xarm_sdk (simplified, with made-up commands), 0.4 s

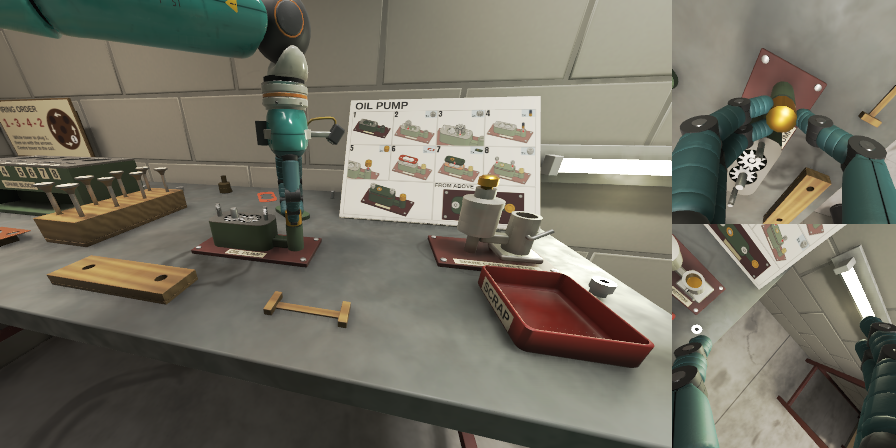R 474 -409 1134, 53 -20 -82, 52 -70 50, 126, tips 0 -75 146, 12 74 147, -12 74 147. L 542 63 897, 0 2 -100, -98 -21 -1, 17, tips 0 17 145, 12 -17 146, -12 -17 146. Base. Camera 197 -2 1021, 92 -1 -39, -2 -100 0
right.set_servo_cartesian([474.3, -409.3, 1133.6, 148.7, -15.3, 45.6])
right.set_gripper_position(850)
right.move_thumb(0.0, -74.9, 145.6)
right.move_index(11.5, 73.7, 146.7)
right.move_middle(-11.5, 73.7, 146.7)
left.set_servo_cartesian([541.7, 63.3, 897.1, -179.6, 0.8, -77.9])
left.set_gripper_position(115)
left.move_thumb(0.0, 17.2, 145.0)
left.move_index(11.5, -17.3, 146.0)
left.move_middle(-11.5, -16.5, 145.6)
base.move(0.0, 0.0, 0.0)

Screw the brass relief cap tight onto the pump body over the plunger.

right.set_servo_cartesian([474.8, -409.2, 1133.4, 148.7, -15.2, 45.6])
right.move_index(11.5, 73.6, 146.8)
right.move_middle(-11.5, 73.6, 146.8)
left.set_servo_cartesian([543.0, 65.2, 897.6, -180.2, 0.6, -131.5])
left.set_gripper_position(15)
left.move_thumb(0.0, 3.7, 139.7)
left.move_index(11.5, -7.4, 142.8)
left.move_middle(-11.5, -7.6, 142.5)
